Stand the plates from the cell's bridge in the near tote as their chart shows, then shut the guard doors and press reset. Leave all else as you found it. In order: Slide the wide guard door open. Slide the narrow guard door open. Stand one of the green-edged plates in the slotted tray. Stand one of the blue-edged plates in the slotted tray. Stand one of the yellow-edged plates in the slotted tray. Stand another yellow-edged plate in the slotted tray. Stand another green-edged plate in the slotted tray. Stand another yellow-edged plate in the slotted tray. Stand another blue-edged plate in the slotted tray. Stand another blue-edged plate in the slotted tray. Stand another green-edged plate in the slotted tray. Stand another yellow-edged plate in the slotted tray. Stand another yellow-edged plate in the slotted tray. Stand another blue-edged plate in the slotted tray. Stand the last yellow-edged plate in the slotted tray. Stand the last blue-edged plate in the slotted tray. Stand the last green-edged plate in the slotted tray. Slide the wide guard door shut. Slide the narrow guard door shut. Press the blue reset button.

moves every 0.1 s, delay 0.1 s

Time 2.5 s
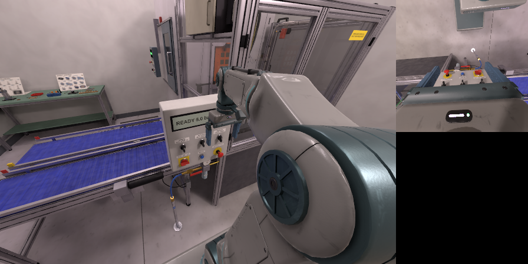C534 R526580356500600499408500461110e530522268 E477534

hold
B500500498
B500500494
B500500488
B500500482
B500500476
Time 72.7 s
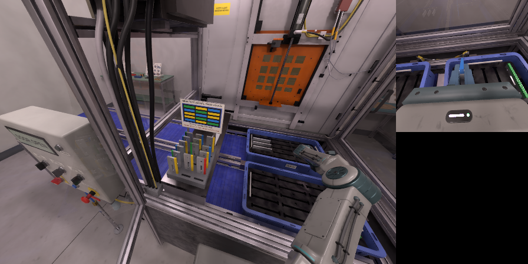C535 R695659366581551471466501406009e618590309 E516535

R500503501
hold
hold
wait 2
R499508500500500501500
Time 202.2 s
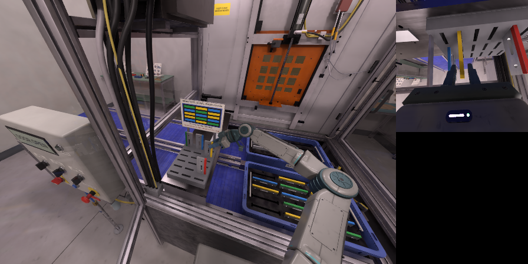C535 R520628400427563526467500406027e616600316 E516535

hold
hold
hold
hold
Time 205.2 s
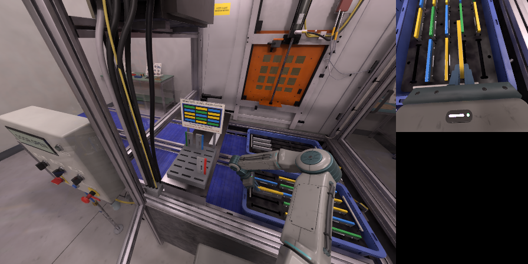C535 R592684361564573477467499406009e601585323 E516535

R501509499
hold
hold
hold
hold
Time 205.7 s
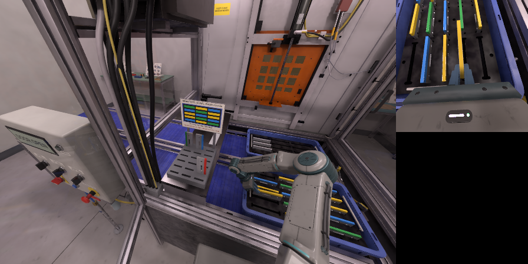C535 R593687361564573477467499405009e601588324 E516535

hold
R498501496500501499500
R497503492
R498505494
R500507498
R498507500500500499500
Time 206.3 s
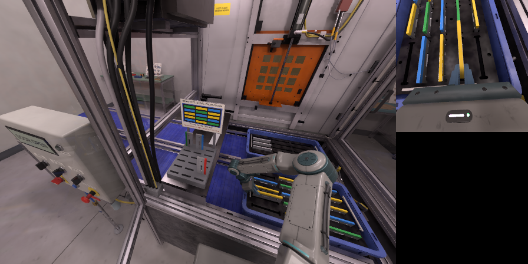C535 R592688359564573477467500406009e601588325 E516535

R496505501
R497505501500500501500
R500508500501500503500
R502512499502500504500
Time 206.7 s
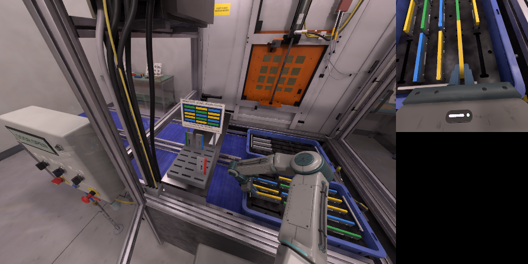C535 R591691359564573477467500406009e600590326 E516535

R502513499502500505500e511509495
R501509500
R501503500
hold
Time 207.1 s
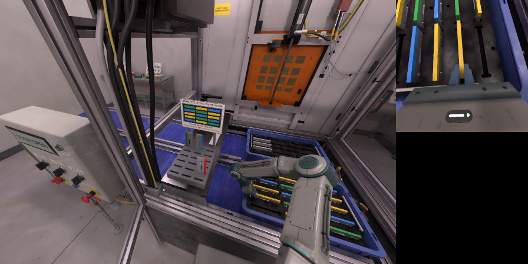C535 R591696359559578479467500406009e604593324 E516535

hold
hold
hold
hold
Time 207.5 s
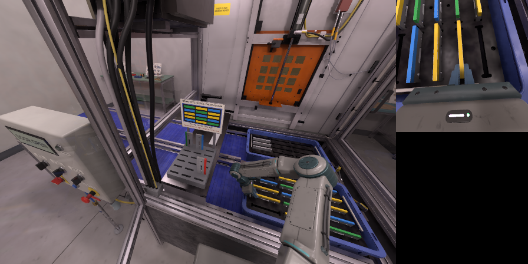C535 R592696359559578479467500406009e604593324 E516535

R501499499
hold
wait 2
R500500500500500500518
hold
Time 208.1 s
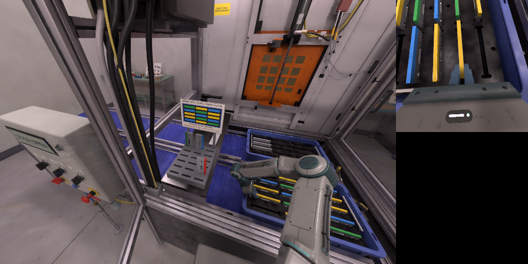C535 R592696359559578479467500406009e604593324 E516535

hold
hold
R498488501500501500500
R495467503501502501500
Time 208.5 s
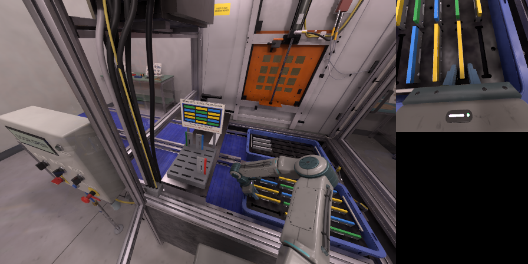C535 R592696359559578479467500406027e604593324 E516535

R489449507504507503500e499467487
R481441511508514505500e499465484
R477439516512520507500e498467484
R475438518513523508500e496468484
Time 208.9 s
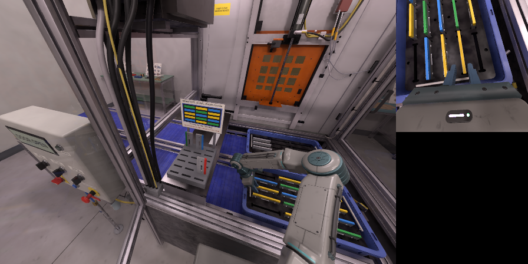C535 R586674362552582478454506412027e603577318 E516535

R473439520514524509503e494470485
R471440521515524508500e492473487
R468442523516524508505e490475489
R465444525518525508500e487476491
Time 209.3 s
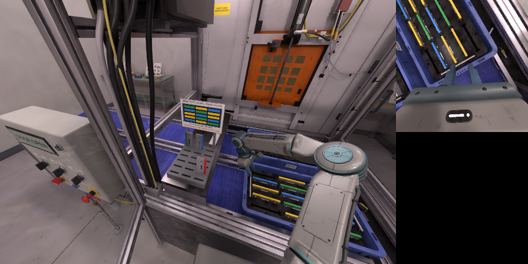C535 R576652370536591480428514432030e601568313 E516535

R462447527519525508510e484476492
R459449529520525508500e480478494
R456452531521525508509e477480497
R453456533522525507500e474482501
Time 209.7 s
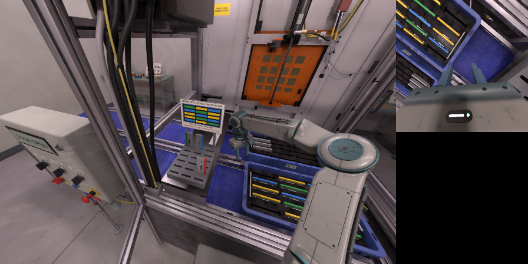C535 R560629381521598496407518467045e594558310 E516535

R450463535520524506505e470487507
R446471538518521506500e465493514
R444481540516518506500e461500520
R442491540514516506500e458508526
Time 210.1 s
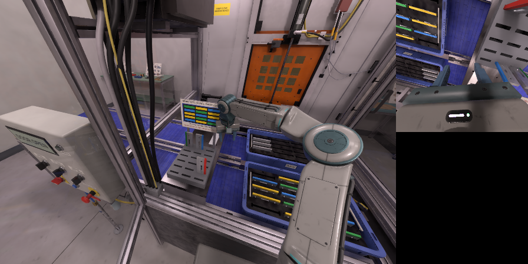C535 R539613396514597518401513506059e581553313 E516535

R442499539511514505500e455515529
R443504538510512504500e452519529
R451510531508509503500e458519524
R466516520505505502500e471517517
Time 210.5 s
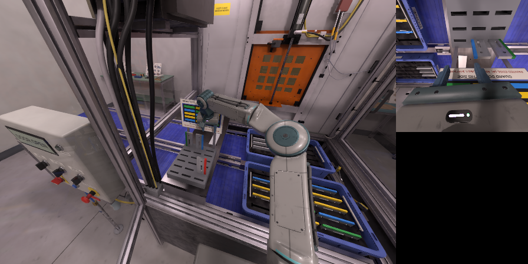C535 R515611412512594531404503528059e562558325 E516535

R482516511e485512510
R493511505501500500500e494507505
R497504502
R499502500
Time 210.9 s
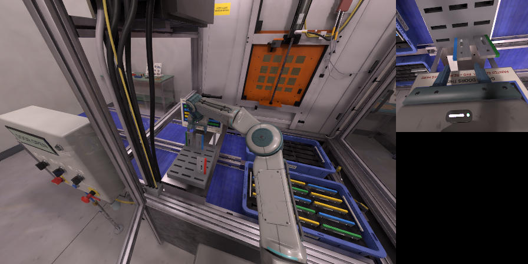C535 R505616418512593534406500533059e553563330 E516535

hold
hold
hold
hold
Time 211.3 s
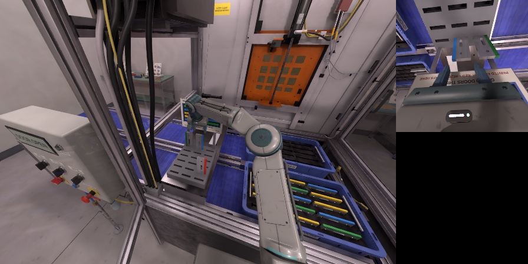C535 R505616419512593534406500533059e553563330 E516535

R501512500
R501523500501501499500
R501528501
R500523501501500500500
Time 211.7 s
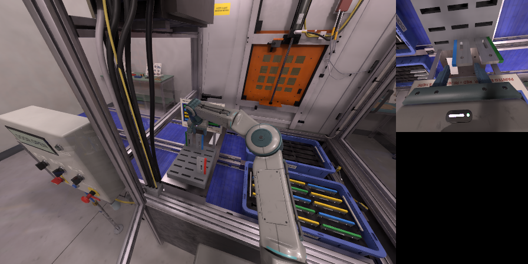C535 R505623419513593535406500534059e554564330 E516535

R500514500
R501504499501500500460
R500500499500500500460
R500500500500500500490
